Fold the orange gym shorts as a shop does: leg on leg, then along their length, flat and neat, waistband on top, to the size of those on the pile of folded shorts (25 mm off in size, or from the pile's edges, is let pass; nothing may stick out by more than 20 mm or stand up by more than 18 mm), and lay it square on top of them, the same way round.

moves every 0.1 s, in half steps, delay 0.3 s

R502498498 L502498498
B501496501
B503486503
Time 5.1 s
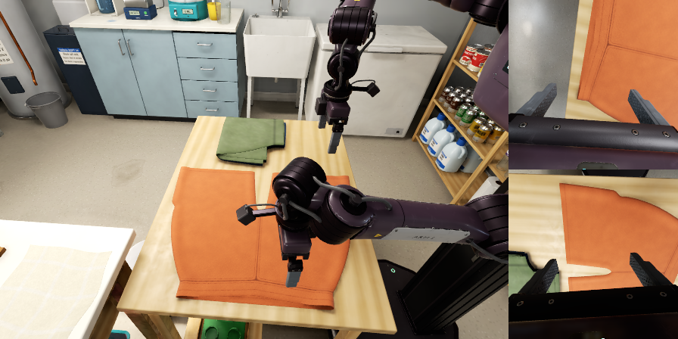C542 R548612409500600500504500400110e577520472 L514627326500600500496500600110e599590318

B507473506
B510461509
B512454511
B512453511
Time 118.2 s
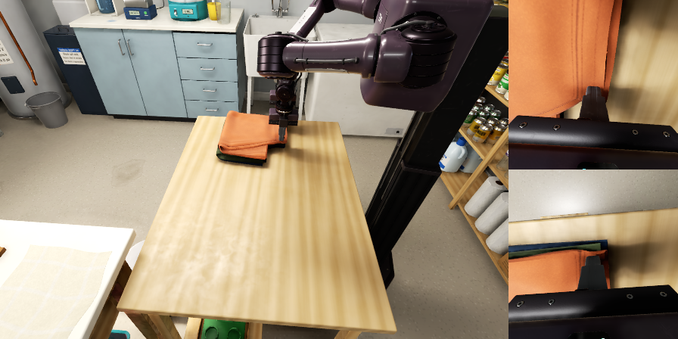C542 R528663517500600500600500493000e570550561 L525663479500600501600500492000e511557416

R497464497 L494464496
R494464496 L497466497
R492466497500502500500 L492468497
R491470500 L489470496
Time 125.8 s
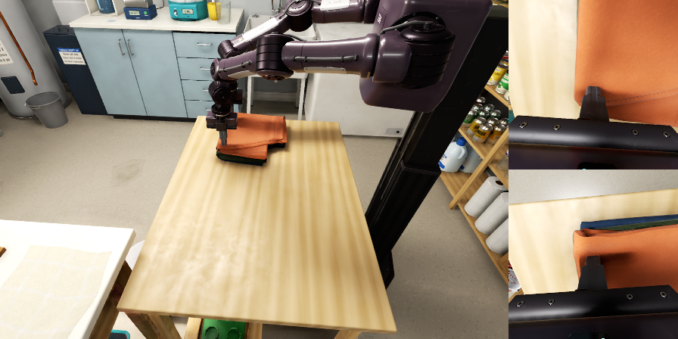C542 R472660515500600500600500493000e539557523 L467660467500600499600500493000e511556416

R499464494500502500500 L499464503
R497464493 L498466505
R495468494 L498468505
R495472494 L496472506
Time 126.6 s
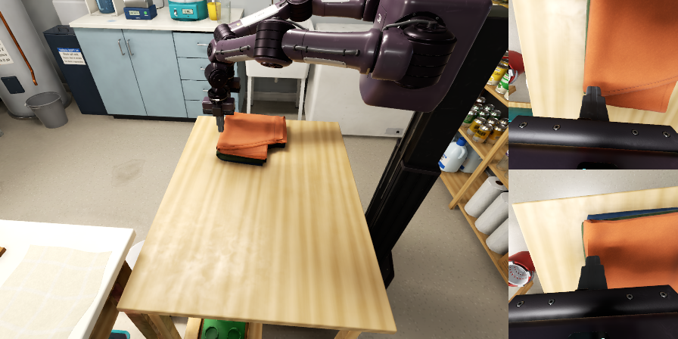C542 R469646513500600500600500492000e539549524 L465646470500600500600500493000e510549416

hold
R505506498 L505506496
R505512496 L505512496
R504518494 L503516497
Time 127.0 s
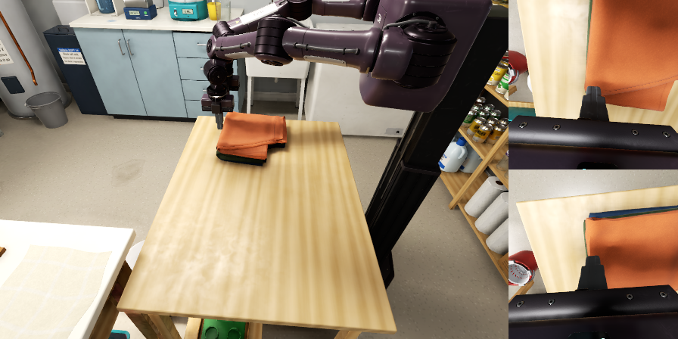C542 R468644513500600500600500492000e538548523 L465644471500600499600500493000e511548417

R505520491 L503518497
R505524491 L503522497
R505526491 L503524497
R503526492 L503524497503500501500
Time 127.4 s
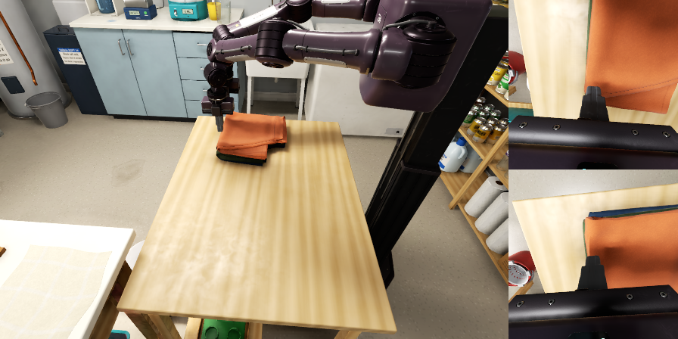C542 R468648512500600500600500492000e538550522 L464647471500600500600500492000e511550418

R504524494 L505526496
R502522495 L504524494
R502522495500498500500 L503522497
R503518497 L503520497
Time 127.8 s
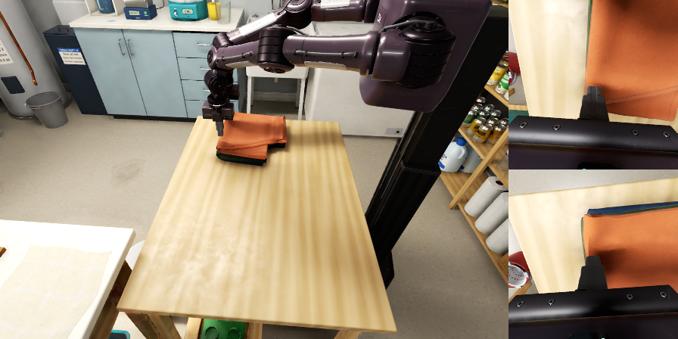C542 R468654510500600500600500492000e537554519 L464653471500600500600500492000e512554419

R503516497 L505518498
R502512499 L505516498
R504508498 L505510496
L505504496
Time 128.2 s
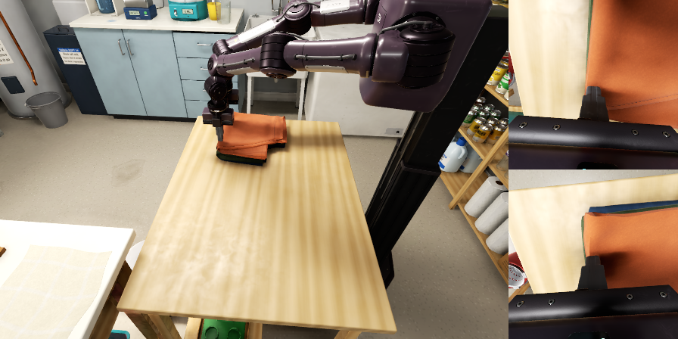C542 R467659510500600500600500493000e536558515 L464658471500600500600500492000e513558421

R506500499
hold
R508498499
hold
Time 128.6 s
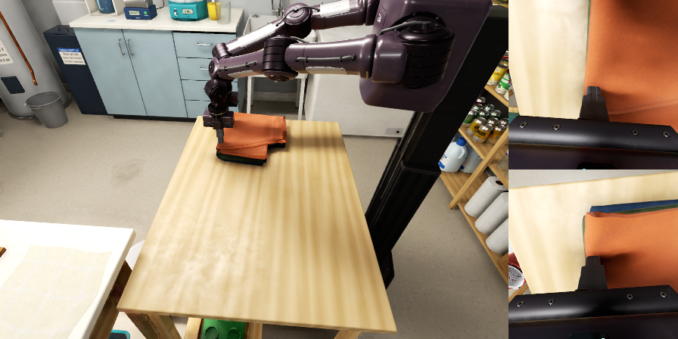C542 R466661510500600500600500493000e536561511 L464661471500600500600500492000e515560423

hold
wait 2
R509498500 L506498493
R511498500 L507496492
hold
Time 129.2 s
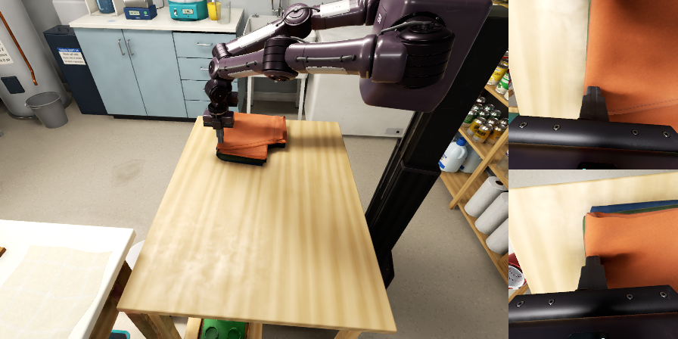C542 R466661510500600500600500493000e536561511 L464661471500600500600500492000e515560423

L506498495
hold
hold
hold
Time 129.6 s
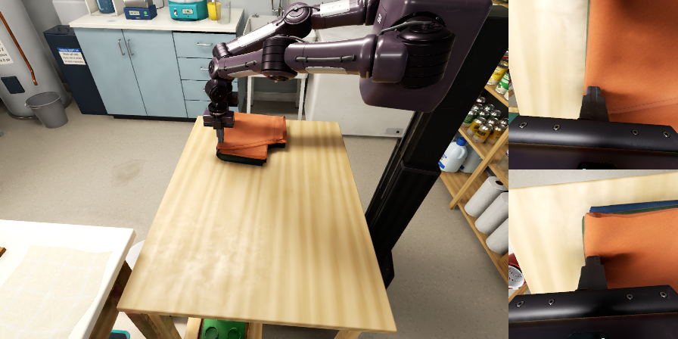C542 R467661510500600500600500493000e536560512 L464661471500600501600500492000e514560422

R508502499 L505502496
R508504499 L505504496
R508504499 L507504497
L507502497
R506500499 L505502496
R506502499
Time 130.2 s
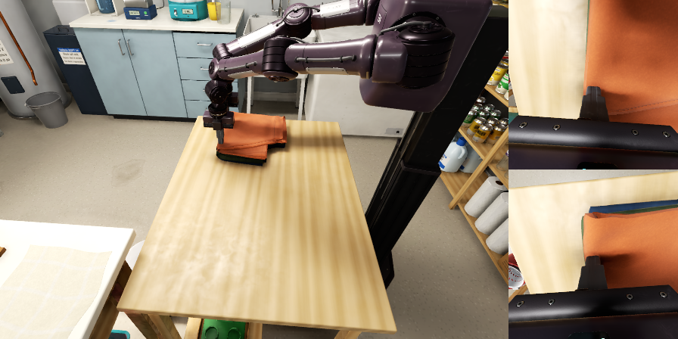C542 R467661510500600500600500493000e536561512 L464661471500600500600500493000e515561423

L506500495
L506502495
R508500499
R508502499
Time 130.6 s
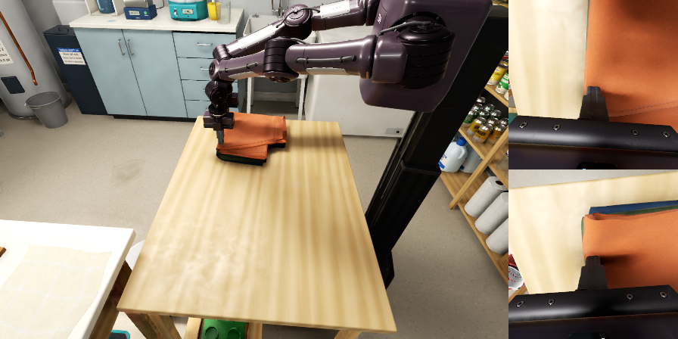C542 R467662510500600500600500493000e536562511 L464662471500600501600500492000e515561424

L506502493
hold
R506500499
hold
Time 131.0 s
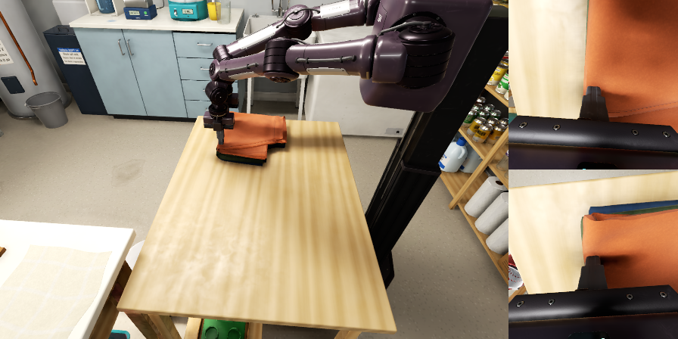C542 R467662510500600500600500493000e536562511 L464662471500600501600500492000e516561424

hold
R508492499 L505492496
R508484499 L505484496
R509476500 L506478495
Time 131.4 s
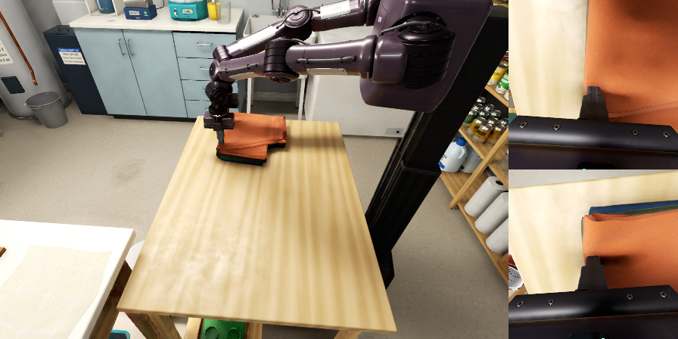C542 R467663510500600500600500493000e536562510 L464663471500600501600500492000e516562424

R509470500500502500526 L508472494500500500526
R511466500 L510466493
R513464499498500501538 L510464493500500500538
R513464501 L510464493
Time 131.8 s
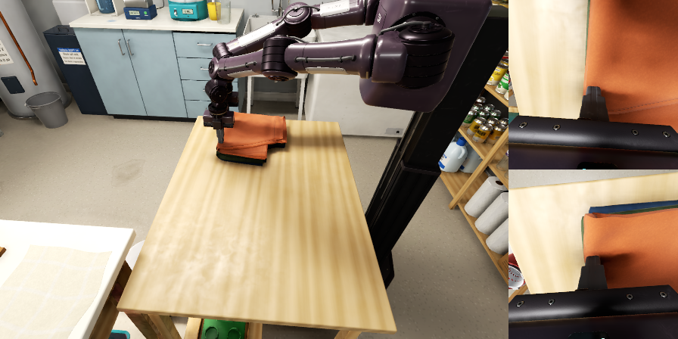C542 R467661510500600500600500493000e536560514 L464661471500600500600500492000e514559422

R514464502500500500532 L511464495500500500532
R516466502 L513466494
R516466502500500500514 L514466492499500498514
R517468503 L516466493
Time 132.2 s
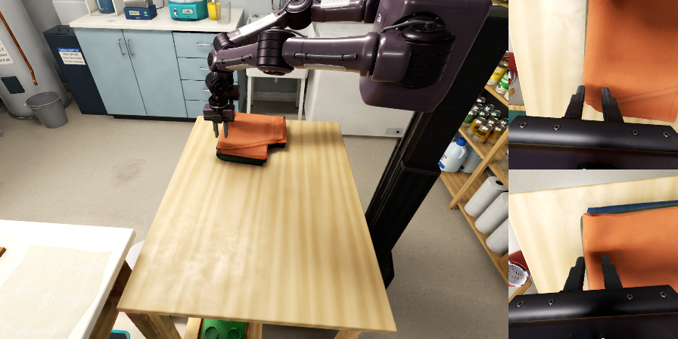C542 R468654510500600499600500492025e538554520 L465654470500600500600500492025e511554417

R519468503 L516470493
R519472503 L516474493
R517476503 L516476493
R516480502 L515480495
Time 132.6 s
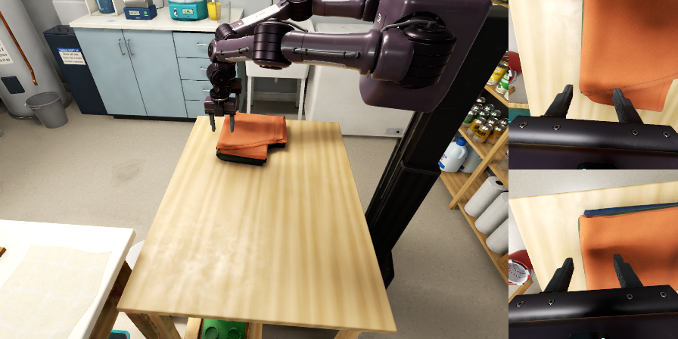C542 R471645511499600500600501492060e540549527 L468645470500600500600500492061e509549413

R514484502 L511484495
L509492496
hold
R503498497 L503498497
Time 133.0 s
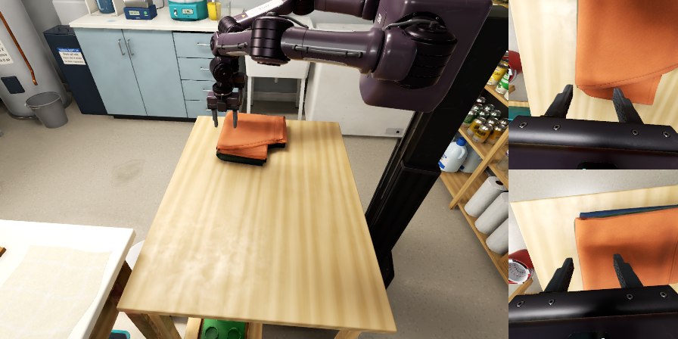C542 R474640512499600500600501492060e542546532 L470640469500600500600500492061e507545409

hold
R504498498
hold
R502498499 L502500499
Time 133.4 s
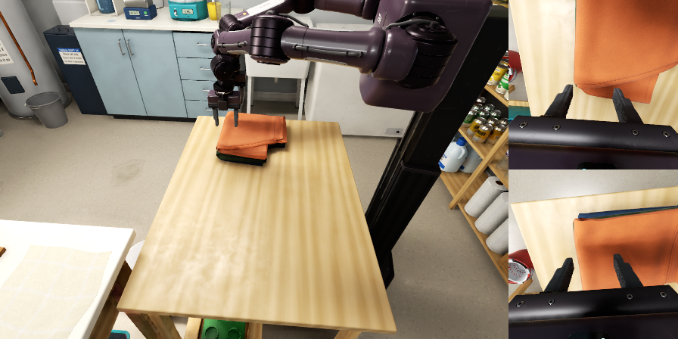C542 R475639512500600499600500492060e543545533 L471639469501600500600499492061e507545408

R499500498
hold
hold
L504498498
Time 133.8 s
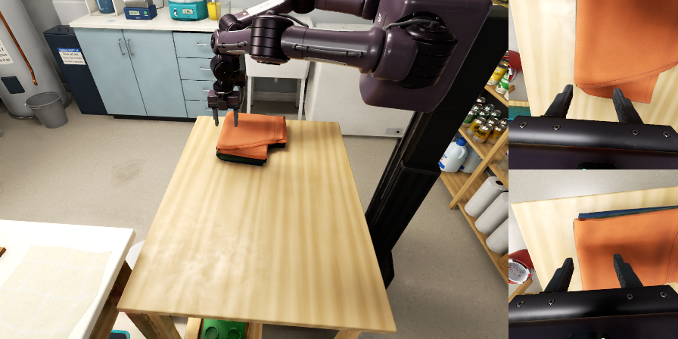C542 R475639512500600499600500492060e543545533 L471639469501600500600499492061e507545408

hold
R504494500500500500504 L505494498498500501504
R507486501 L506486495
R510478502500500500510 L510480493501500502510
R515474504 L513474490
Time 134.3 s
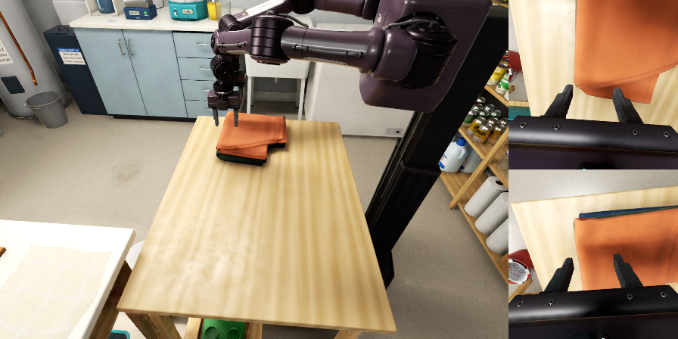C542 R474640512500600499600500492060e542545532 L471640469501600500600499492061e507545409

R518470505502500499509e505480511 L516470486500500500518
R522468505e509470509 L519470485e497476484
R526468508500500500508e513468514 L523470483500500500508e498472481
R532468512 L529468481e499472478
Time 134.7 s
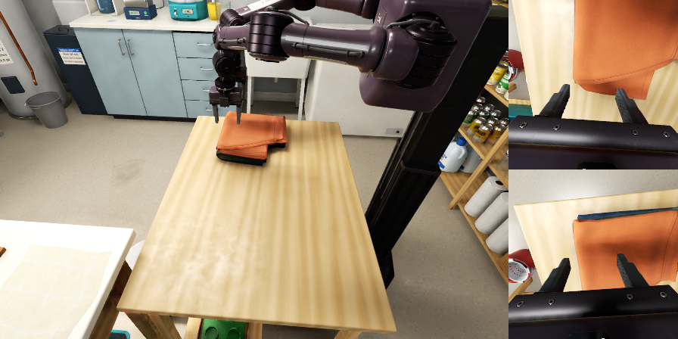C542 R476635513500600500600500492077e544543535 L473635468500600500600500492076e507542406

R534468513500500500509 L533468476500500500509e499472474
R539470513e521474523 L536470473e500474467
R544472515500500500509e525470522 L540474471500500500509e500476465
R546474514 L542476468e501478464
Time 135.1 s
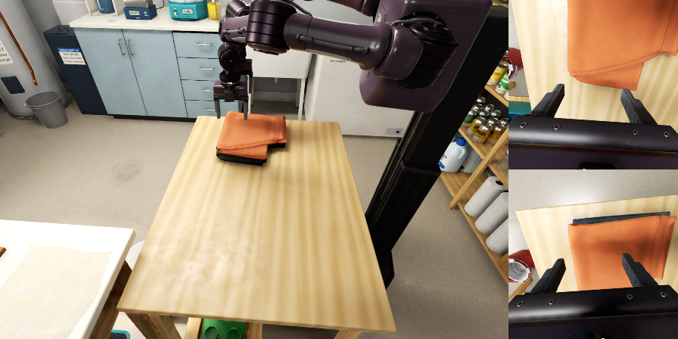C542 R482628516500600500600500492093e548536540 L478628464500600500600500492093e506536400

R549478515499500498505 L546480466500500500506e504476465
R549482517 L546482466e504480465
R549484515502500499500 L544486467
R544486515 L541488469
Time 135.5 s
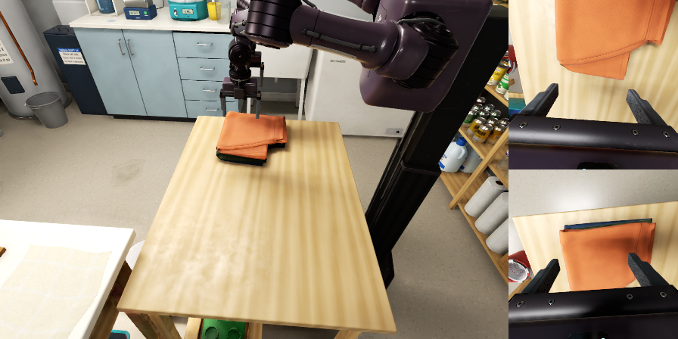C542 R491623519499600500600501492109e555530547 L487623457499600500600501492110e506530391

R541490512e527484516 L537490470e507480477
R537494510e522480510 L532492474e510474482
R527494507e514490507 L526494480e506486489
Re503500503
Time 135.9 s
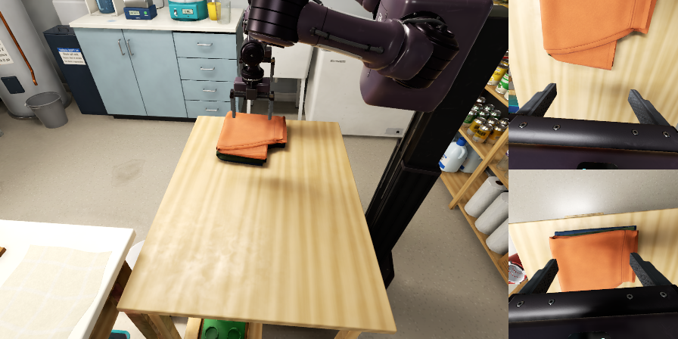C542 R500620523500600500600500492109e564528554 L495620451499600500600501492110e507526382

hold
hold
hold
L504498498
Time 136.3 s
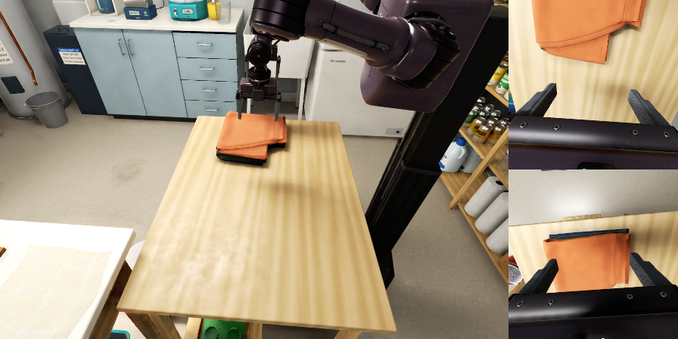C542 R506619525500600500600500492109e568526557 L500619448499600500600501492110e509522379

hold
R504496498
hold
R501498497
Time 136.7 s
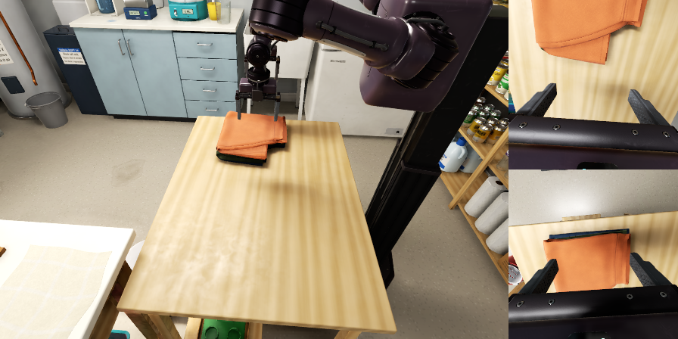C542 R505619525500600500600500492109e568526557 L500619448499600500600501492110e509522379

hold
hold
hold
hold
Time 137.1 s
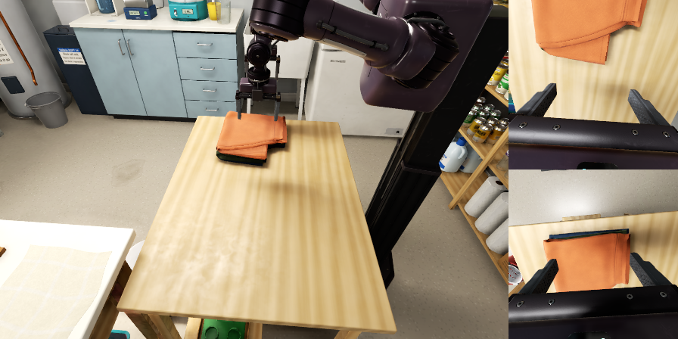C542 R505619525500600500600500492109e568526557 L500619448499600500600501492110e509522379

hold
hold
hold
hold
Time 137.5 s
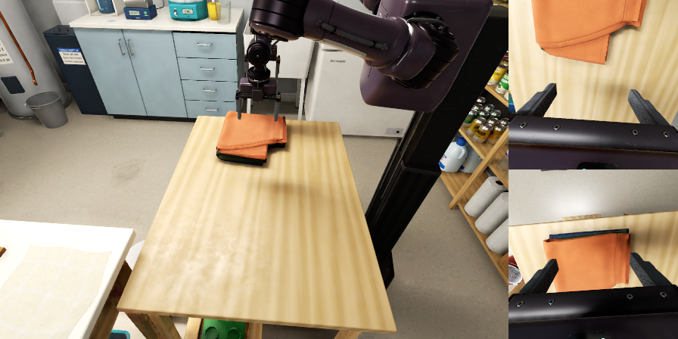C542 R505619525500600500600500492109e568526557 L500619448499600500600501492110e509522379

hold
hold
hold
hold
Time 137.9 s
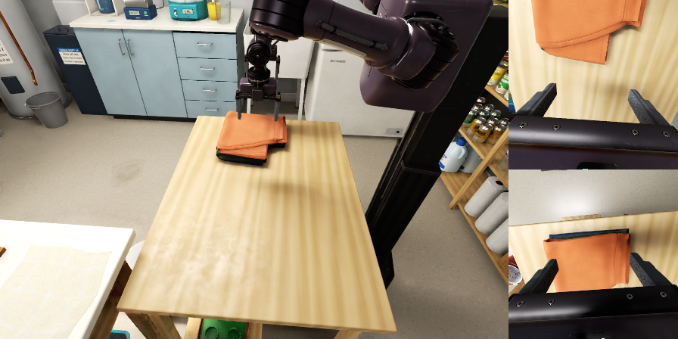C542 R505619525500600500600500492109e568526557 L500619448499600500600501492110e509522379

done
